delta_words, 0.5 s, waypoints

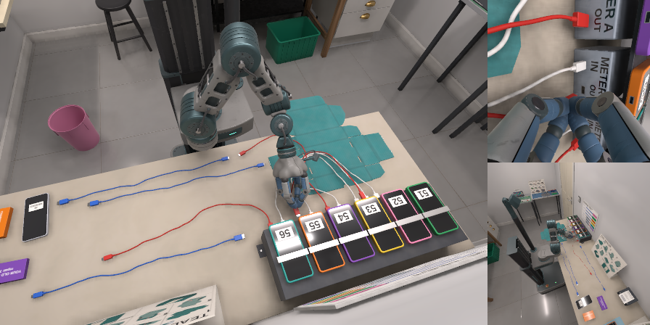R 189 804 316, 21 64 -74, -55 -54 -63, 0, tips 0 -8 158, 10 0 158, 0 8 158, -10 0 159. Base. Camera 1668, 2 86 50, 100 -2 0

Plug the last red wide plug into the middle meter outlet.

R right 9 down 4 near 13t500530477i459500465m500459464r544500462 B500500500
